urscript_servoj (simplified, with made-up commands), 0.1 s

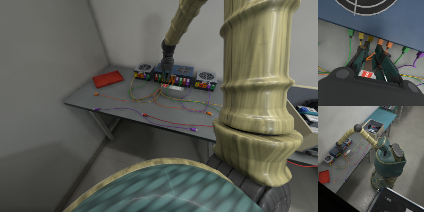R joints 147 13 -9 101 -8 -45 33, 733 -412 83, 0 1 -100, -68 -73 -1, 18. Torso joints 478. Base. Head -27 46. Camera 121 -38 527, 62 -31 -72, -45 -89 0
servoj([2.5676, 0.2351, -0.1644, 1.7580, -0.1383, -0.7815, 0.5782])
rq_move(215)
set_torso([0.478])
set_base([0.000, 0.000, 0.0000])
set_head([-0.4689, 0.8098])

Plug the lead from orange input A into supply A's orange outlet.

servoj([2.5690, 0.1711, -0.1195, 1.7322, -0.1056, -0.8243, 0.6162])
set_base([0.000, 0.000, 0.0002])
set_head([-0.4661, 0.8098])
